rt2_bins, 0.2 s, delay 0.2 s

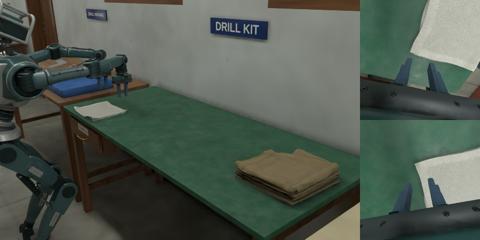R 591 -89 909, -5 -1 -100, -100 -9 5, 33. L 561 143 911, -4 -1 -100, -99 -15 4, 34. Base. Camera -282 -2037 1519, 51 78 -35, 83 -56 -4

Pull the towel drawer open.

0 128 128 128 128 128 128 177 128 128 128 128 128 128 177 128 128 128
